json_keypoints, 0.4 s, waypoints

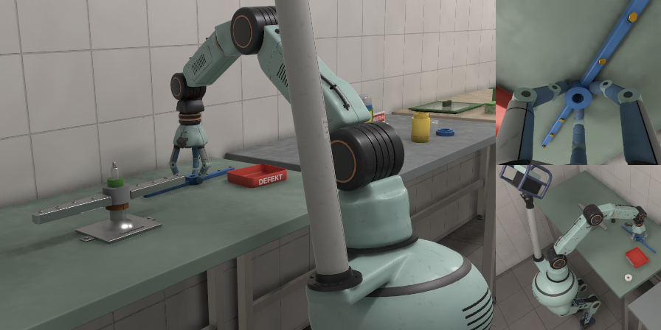R 565 -114 19, 1 0 -100, 100 4 1, 38, tips 0 -27 146, 23 14 146, -23 15 147. Base. Camera -616 960 415, 65 -72 -22, -74 -67 -2
{"arm": {"points": [563.7, -114.1, 138.6, 535.7, -115.3, 18.4, 594.0, -113.3, 18.9], "thumb": [0.0, -27.3, 146.4], "index": [22.8, 14.1, 146.3], "middle": [-23.0, 14.6, 146.9]}, "base": [0.0, 0.0, 0.000]}

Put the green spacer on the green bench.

{"arm": {"points": [556.6, -99.2, 267.0, 518.7, -100.7, 146.6, 596.9, -98.0, 147.4], "thumb": [0.0, -36.9, 146.5], "index": [31.8, 19.1, 146.3], "middle": [-32.5, 19.6, 146.9]}, "base": [0.1, 0.0, 0.000]}
